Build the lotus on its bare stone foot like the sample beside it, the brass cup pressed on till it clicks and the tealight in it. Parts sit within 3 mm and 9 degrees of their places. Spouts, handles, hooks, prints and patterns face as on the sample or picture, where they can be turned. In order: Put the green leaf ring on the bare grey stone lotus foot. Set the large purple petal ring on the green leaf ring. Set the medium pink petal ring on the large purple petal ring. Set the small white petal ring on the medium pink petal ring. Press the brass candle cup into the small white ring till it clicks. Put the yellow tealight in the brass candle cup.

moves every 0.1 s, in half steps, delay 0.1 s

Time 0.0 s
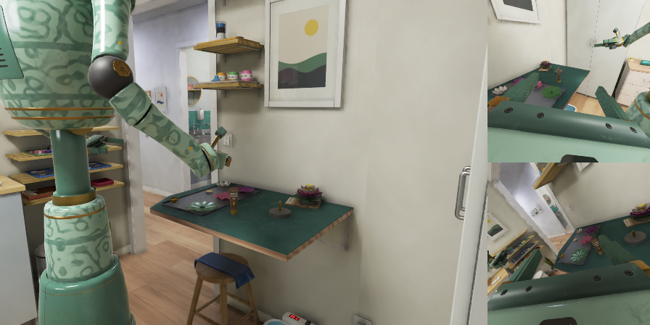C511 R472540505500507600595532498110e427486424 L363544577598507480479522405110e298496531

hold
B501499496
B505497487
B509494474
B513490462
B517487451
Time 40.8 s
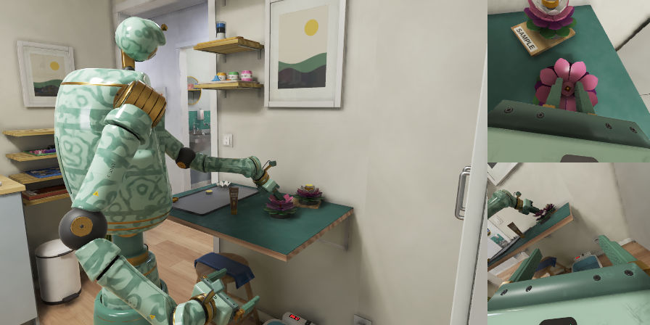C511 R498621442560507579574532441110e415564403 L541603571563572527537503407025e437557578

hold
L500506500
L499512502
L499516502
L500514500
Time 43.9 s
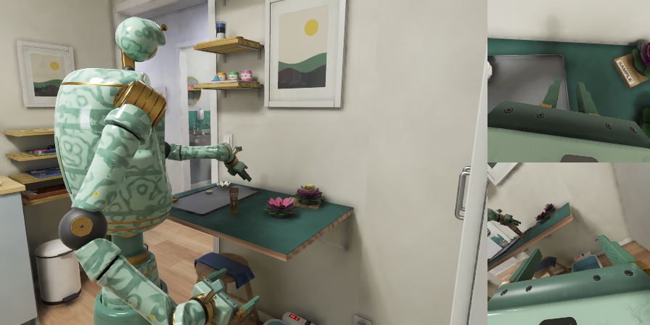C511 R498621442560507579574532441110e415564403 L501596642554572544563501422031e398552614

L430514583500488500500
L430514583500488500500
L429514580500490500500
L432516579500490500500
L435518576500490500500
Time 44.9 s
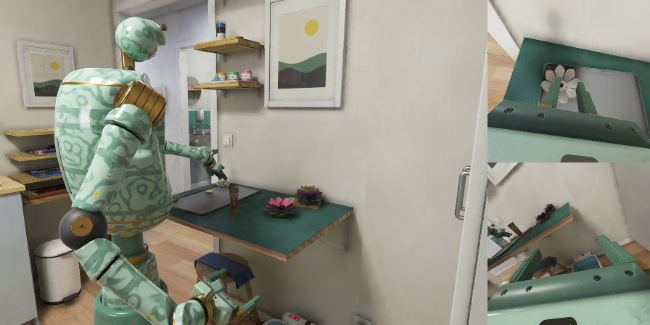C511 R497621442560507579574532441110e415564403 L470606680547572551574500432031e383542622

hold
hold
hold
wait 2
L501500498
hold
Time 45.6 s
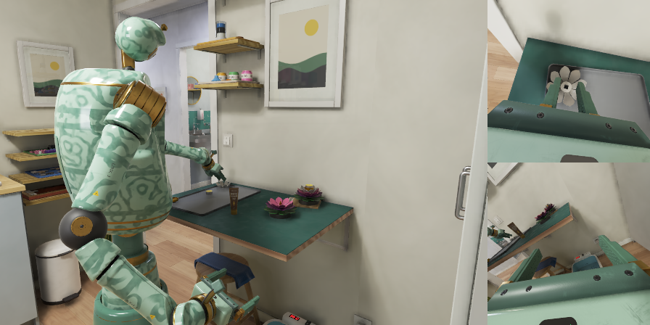C511 R497621442560507579574532441110e415564403 L469606681547572551574500432031e383542622

hold
hold
L503508503
L506518507501498498500
L508526510
L507532510
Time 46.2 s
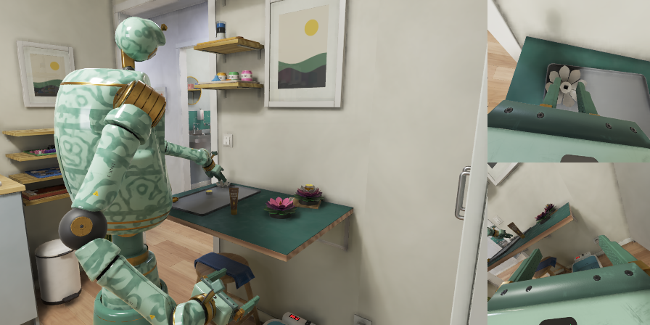C511 R497621442560507579574532441110e415564403 L471610682547571552574500433031e386545620

L504528506
L501522503
L499512502
hold
L500502500
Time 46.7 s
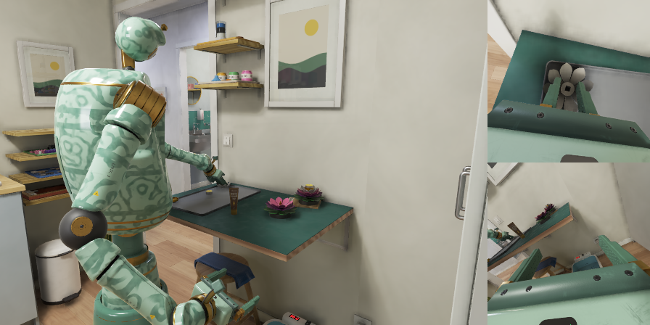C511 R497621442560507579574532441110e415564403 L471615684547571552574500433031e389546619

L500502500500500500496
hold
L498504499500500500496
L500502500500500500496
L500500500500500500496
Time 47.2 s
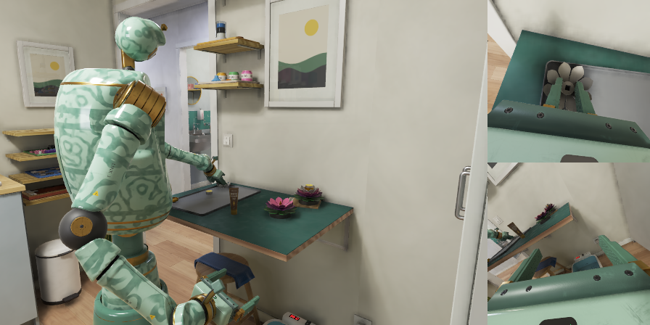C511 R497621442560507579574532441110e415564403 L471615683547571552574500433024e389547619

hold
L500500500500500500496
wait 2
L500488500
L501472498
L504452495
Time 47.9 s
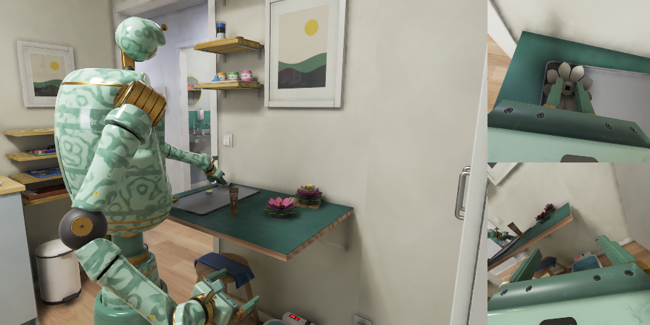C511 R498621442560507579574532441110e415564403 L471612683547571552574500433024e388546620

L510442487501502498500e480486511
L531450466500508500500e489494504
L549460445500514500500
L562470431500516500500
L567478425500518500500
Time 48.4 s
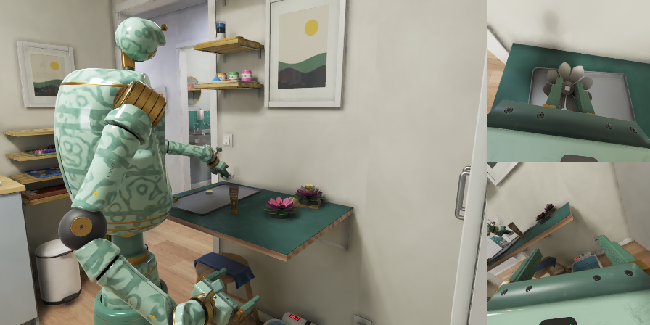C511 R498621442560507579574532441110e415564403 L481600672552571548568500427024e387544621

L570480422500518500500
L569480419500518500500
L567480418500518500500
L565482418500520500500
L564484417500520500500e539516480
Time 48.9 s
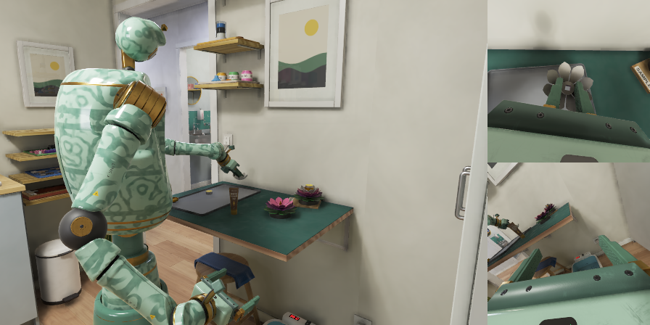C511 R498621442560507579574532441110e415564403 L499595650559571539554501416024e396547618

L563486414498518499500
L561488413498518499500
L557490412500520500500
L554492408500520500500
L553492406500518500500
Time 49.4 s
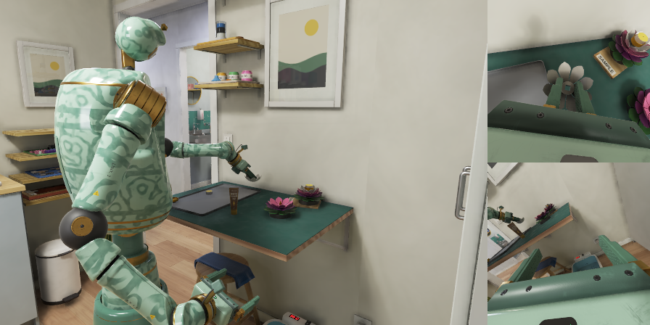C511 R498621442560507579574532441110e415564403 L515592626565571527538501408024e407551612

L549494406500518500500
L545498404500520500500e541516468
L543500403500520500500
L543500403498518499500
L542500402498518499500
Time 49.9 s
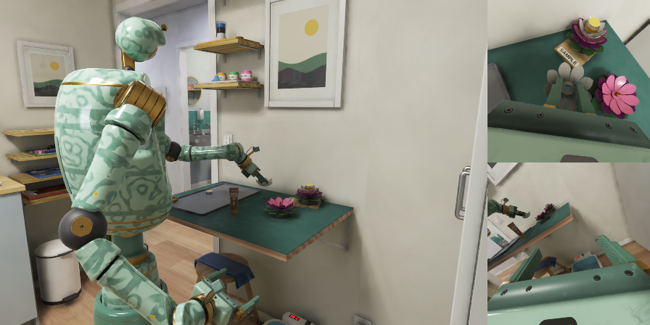C511 R498621442560507579574532441110e415564403 L529592597569571514520500402024e419554603

L540502402500520500500
L538504405500518500500
L535510413500516500500
L530516428500512500500
L522524446500508500500e523508462
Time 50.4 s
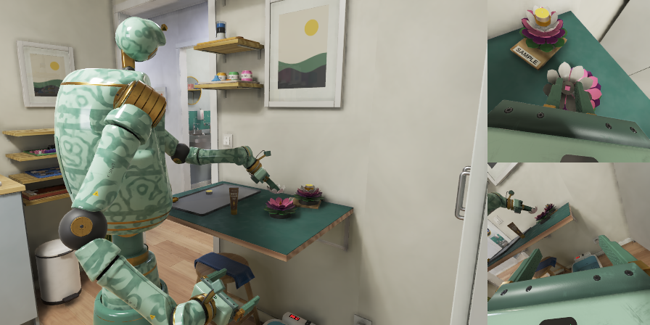C511 R498622442560507579574532441110e415564403 L538594576570571505507501400024e430554593

L515526467
L507524484498502499500
L502512495
hold
hold
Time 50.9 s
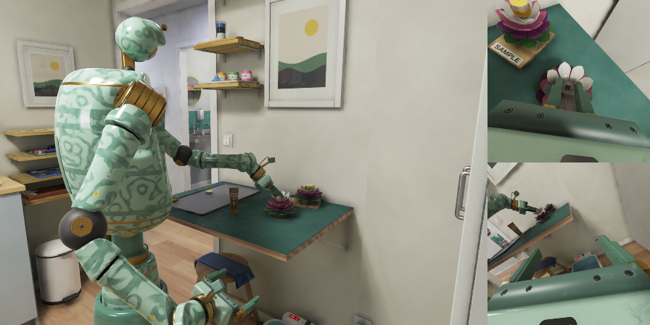C511 R498621442560507579574532441110e415564403 L540599571570571503504500400024e432556589

hold
hold
L497500501
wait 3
L502504501
L502508501
L501508498
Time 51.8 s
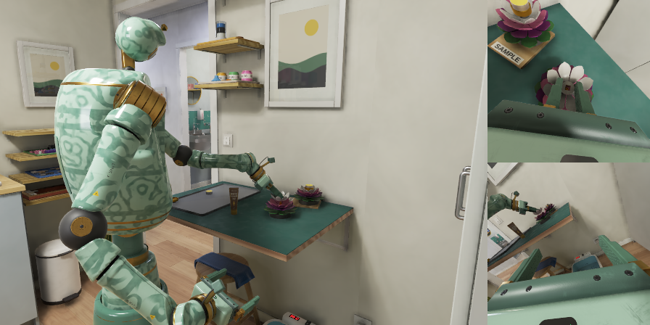C511 R498621442560507579574532441110e415564403 L540600571570571503504500400024e432556589

L501510498
L500512500
L500510500
L500506500
hold
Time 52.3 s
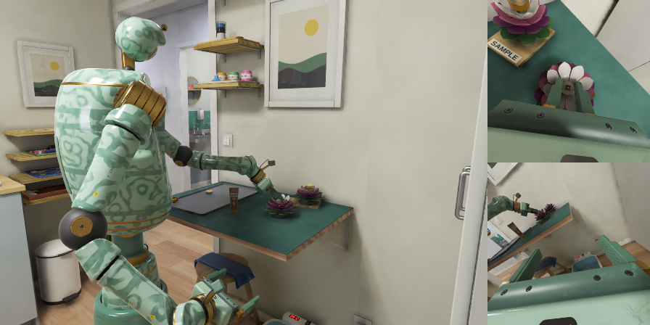C511 R498621442560507579574532441110e415564403 L541603571570571503504500400024e432556588

hold
hold
L498504499
L498508499
hold
L500502500502500501510
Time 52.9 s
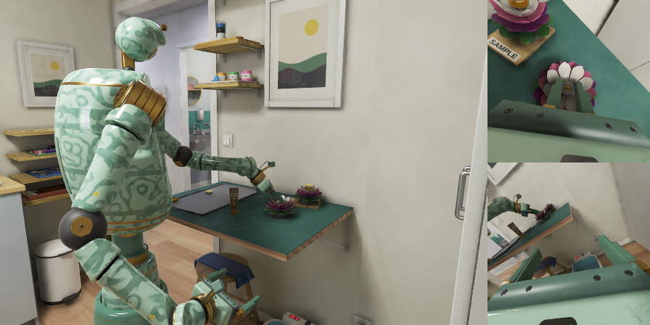C511 R498621442560507579574532441110e415564403 L540604571570571503504500400024e432556588

L500502500500500500507
hold
hold
hold
hold
L493488501
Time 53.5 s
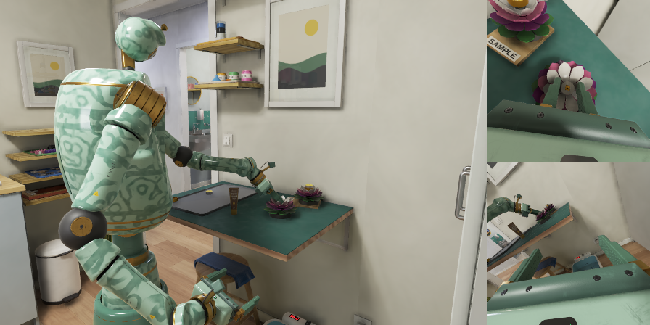C511 R497621442560507579574532441110e415564403 L540604571571571503504500400031e432556587

L487474501
L476456505
L467446516502498501500
L453448536502494501500
L442456557500490500500e447504544
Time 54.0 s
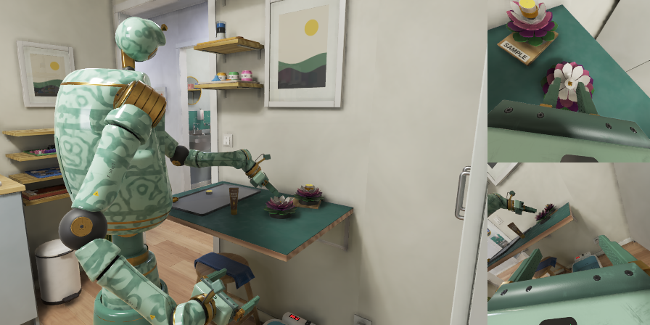C511 R498622442560507579574532441110e415564403 L533593575570571505507501400031e425556595

L433462571499488502500
L429464576499488502500
L424466576499488502500
L419470573499486502500
L414476569499486502500
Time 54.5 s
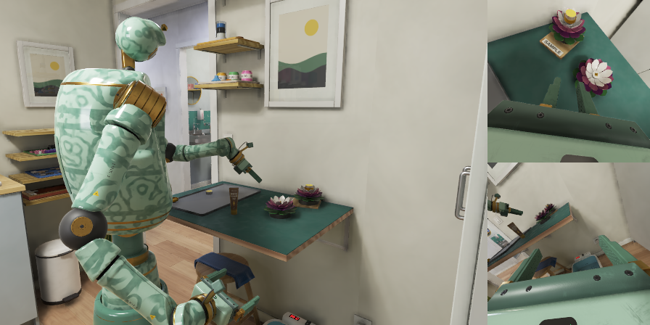C511 R498621442560507579574532441110e415564403 L513584594568572513518500402031e407554610

L410480563499486502500e414480540
L404486558501486503500
L398490551501486503500
L397494544499484502500
L395500538499484502500
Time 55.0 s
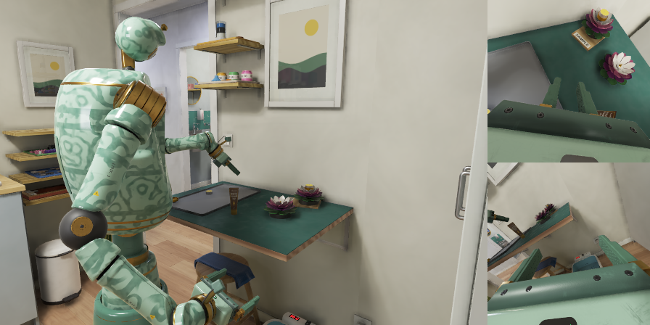C511 R497621442560507580574532441110e415564403 L487580609565573521531500405031e382545620

L393508533499484502500
L392514526499484502505
L393520518501486503500
L394526512501486503507
L395536504499486502500
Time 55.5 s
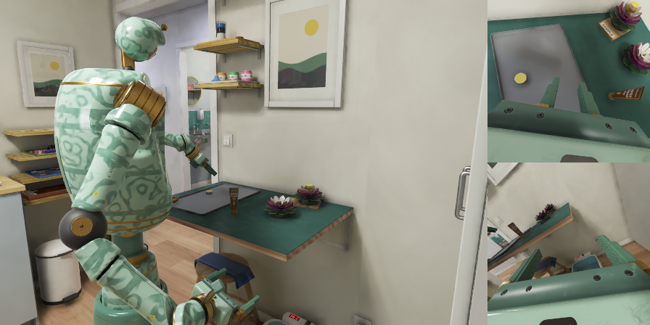C511 R497621442560507579574532441110e415564403 L457585615560574530544500410041e360523626

L397542495499488502505
L400546488499488502500
L404550485499488502505
L405550486499490502500
L408548490499490502500
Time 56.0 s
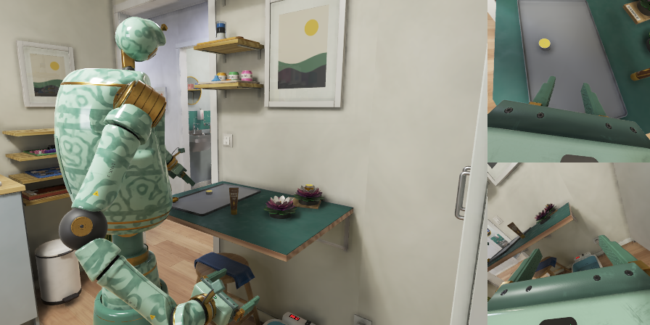C511 R498621442560507579574532441110e415564403 L430597613556575536554500416051e358508628

L418544498
L430538506502496501500
L448528508
L466518507500498500503
L484508506
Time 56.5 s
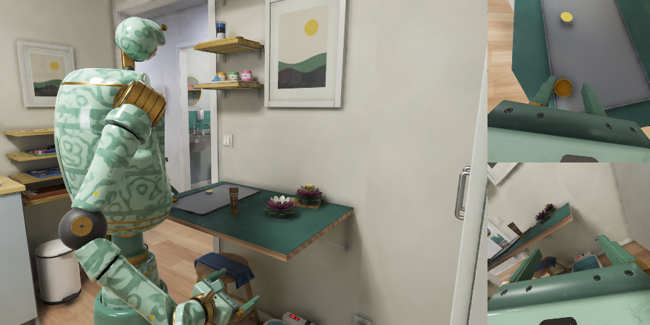C511 R497621442560507579574532441110e415564403 L414606613555575538557500418051e357507627

L495504502
hold
hold
L500498500
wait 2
L505506502
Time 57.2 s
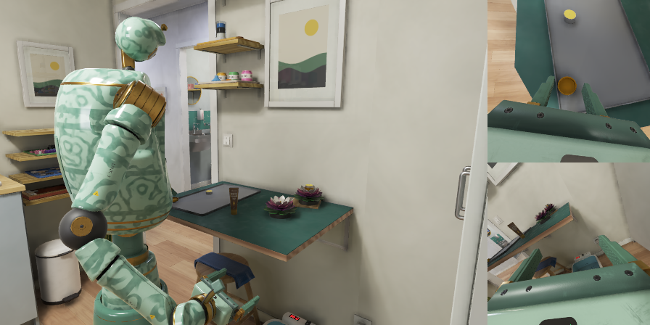C511 R497621442560507579574532441110e415564403 L413606614554575538557501418054e357507627

L508514506499500502500
L510522507
L508528506
L505524504
L501518503
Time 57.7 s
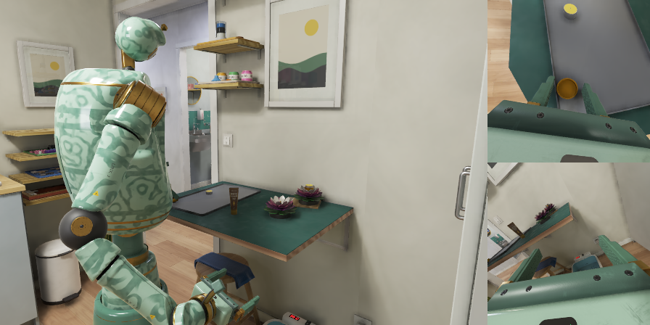C511 R497621442560507579574532441110e415564403 L415612615554575538557501418054e353514625

L500510500
L501504498
L500502500
hold
hold
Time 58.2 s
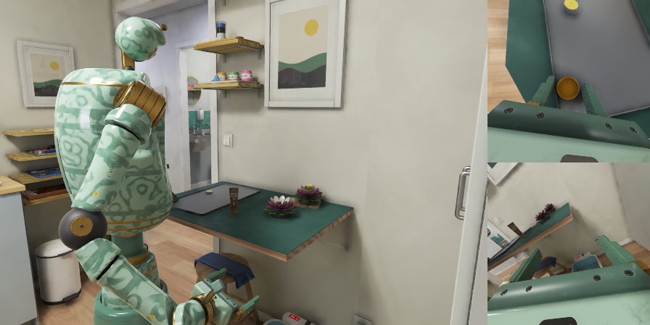C511 R497621442560507579574532441110e415564403 L415614615554575538557501418054e353515624

L500498500500500500460
L500498500500500500460
L500500500500500500460
L500500500500500500490
L500500500500500500490
L500500500500500500490
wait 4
L500486500
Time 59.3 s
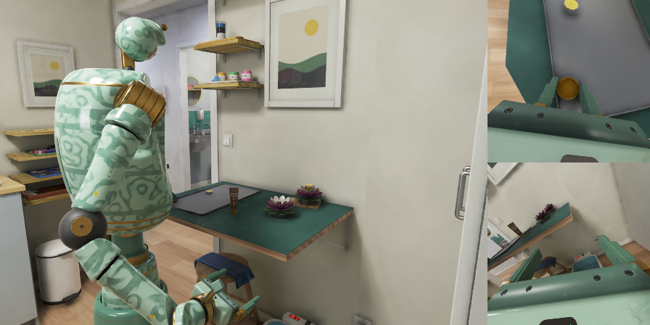C511 R497621442560507579574532441110e415564403 L415614615554575538557501418041e353515624

L501472498
L507454499
L519442502
L543440506500504500500
L566444510500506500500
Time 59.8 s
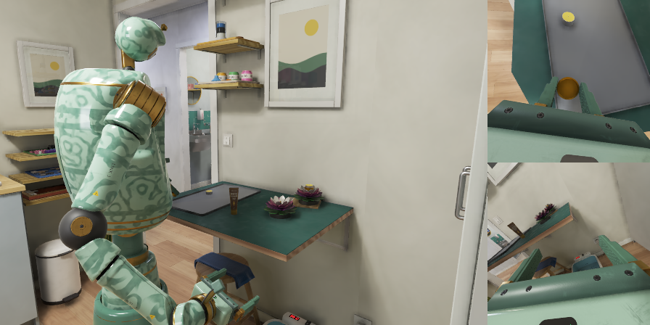C511 R497621442560507579574532441110e415564403 L418603615554576538557501418041e359504629

L583446511500506500500
L592448510500506500500
L596452510500506500500
L596454510501506498500
L597460508501506498500e478616475
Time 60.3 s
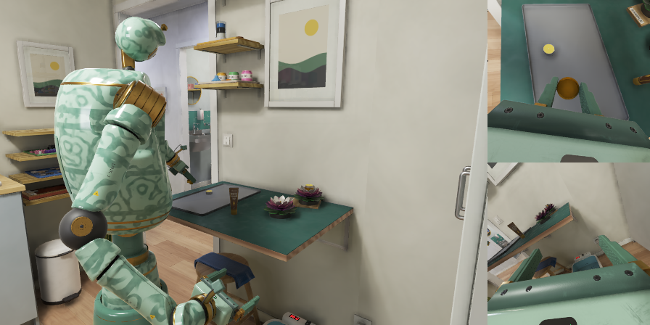C511 R498621442560507579574532441110e415564403 L442590618555576535552501415041e358509628

L598466500500508500500e505638469
L601472490498508499500
L604478483498508499500
L605486477500510500500
L603490471500510500500
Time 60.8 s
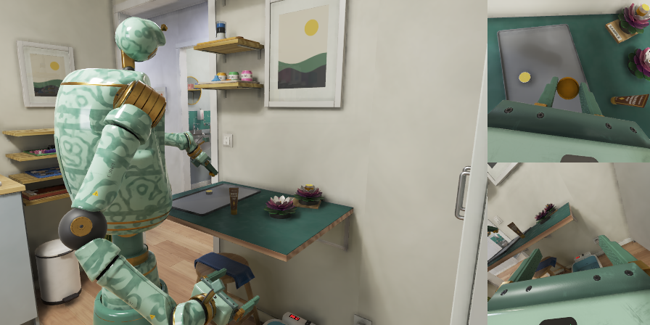C511 R498621442560507579574532441110e415564403 L473582616558576529544501410041e371542621

L601494466501508498500
L600498464501508498500
L598504458500508500500e597544460
L595508455500508500500
L591512449501508498500
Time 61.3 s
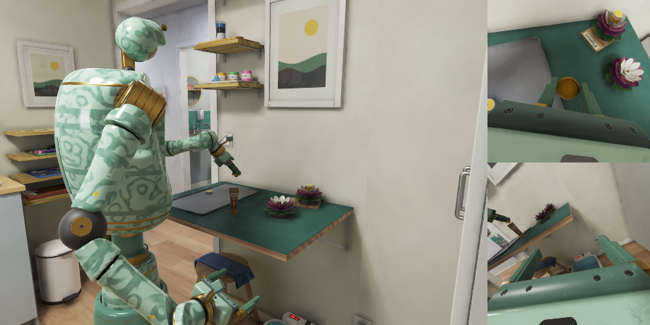C511 R498621442560507579574532441110e415564403 L500582605560576524537501407041e399555611

L588514445499506497500
L583518441500506500500
L580522435500508500500
L573526430500508500500
L569528428499506497500e564506441
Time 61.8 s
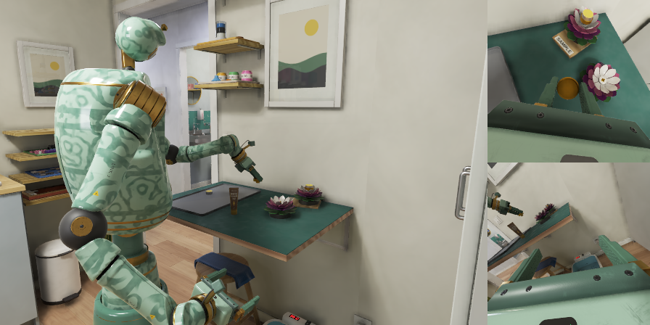C511 R498621442560507579574532441110e415564403 L523586588562576520529501404041e421557598

L566532431499504497500
L559534437500504500500
L551536450500504500500
L538540464
L523536482
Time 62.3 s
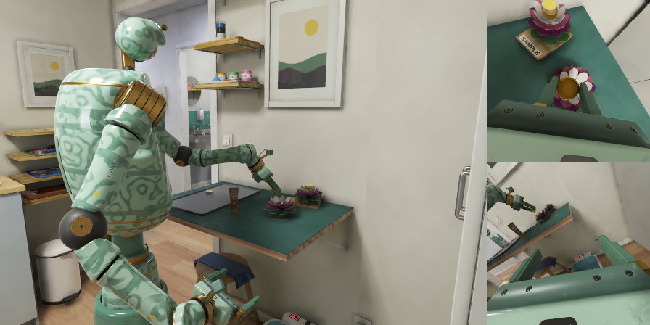C511 R498622442560507579574532441110e415564403 L538594573563576517525501403041e435555584

L511530494
L502518501500500500500
L499508502
hold
hold
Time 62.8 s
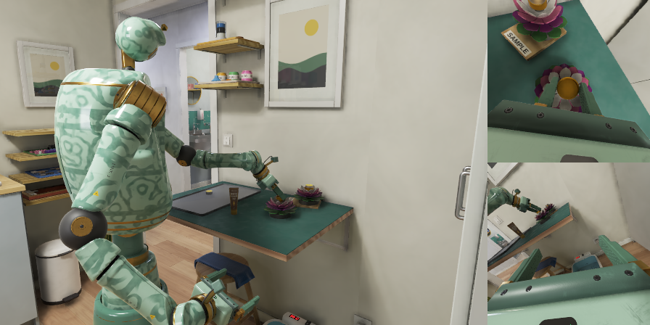C511 R497621442560507579574532441110e415564403 L541599571563576517525501403041e437555582

L497500501
hold
hold
L498498504
L498500504
L497506501
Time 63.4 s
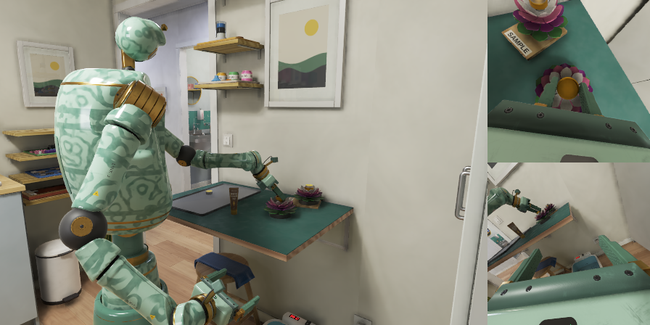C511 R498621442560507579574532441110e415564403 L541599571563576517525501403041e437555583

L498510499
L500508500
L500504500
hold
hold
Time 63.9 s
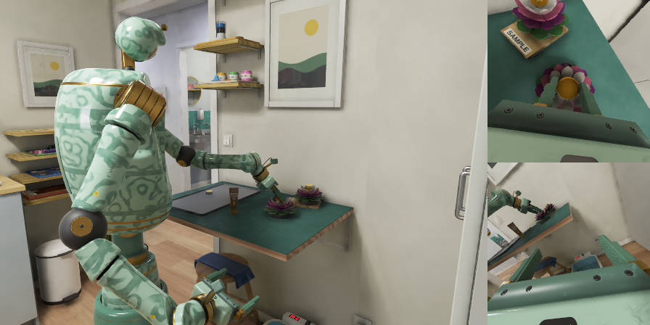C511 R498621442560507579574532441110e415564403 L541601571563576517525501403041e436555582

L498510499
L498520499
L497526501
L497534501
L497536501
hold
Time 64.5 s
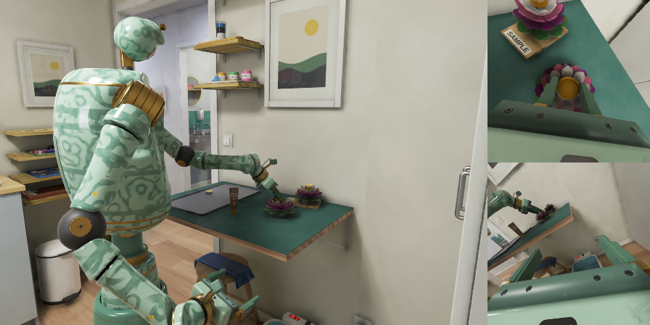C511 R497621442560507579574532441110e415564403 L541601571565574518525501403041e436555582

hold
L497530501
L499524502
L499516502
L499508502
